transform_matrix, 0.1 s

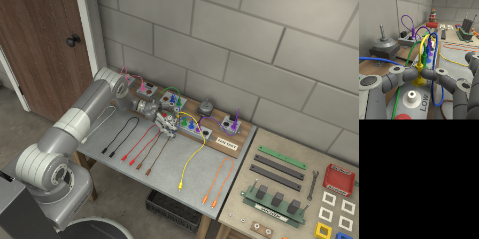R 721 -144 69, 26 -95 -17, -96 -27 0, 4, tips 0 -14 159, 30 95 176, 0 13 162, -30 95 176. Base. Camera -219 -559 1289, 59 25 -77, 46 -89 6
matrix: 0.045 -0.964 0.263 0.721 -0.162 -0.267 -0.950 -0.144 0.986 0.000 -0.169 0.069; gripper: 0.004; thumb: 0.000 -0.014 0.159; index: 0.030 0.095 0.176; middle: 0.000 0.013 0.162; ring: -0.030 0.095 0.176
base: 0.000 0.000 0.000

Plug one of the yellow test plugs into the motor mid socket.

matrix: 0.050 -0.964 0.263 0.720 -0.168 -0.268 -0.949 -0.142 0.984 0.004 -0.176 0.068; gripper: 0.000; thumb: 0.000 -0.016 0.156; index: 0.030 0.113 0.166; middle: 0.000 0.013 0.157; ring: -0.030 0.118 0.162
